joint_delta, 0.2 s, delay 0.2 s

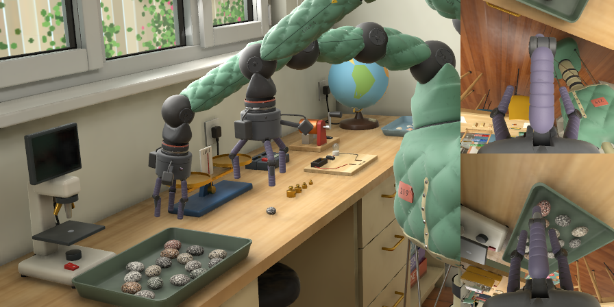R joints -5 70 10 38 -30 59 94, 757 -117 883, 14 -8 -99, -96 -26 -12, 49. L joints -9 39 5 88 -25 54 25, 585 115 1000, 0 0 -100, 0 -100 0, 102. Torso joints 260. Camera 976 1512 1406, -22 -95 -23, -97 24 -6

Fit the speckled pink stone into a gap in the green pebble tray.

R491477491506510531492541 L500501500499500500500500
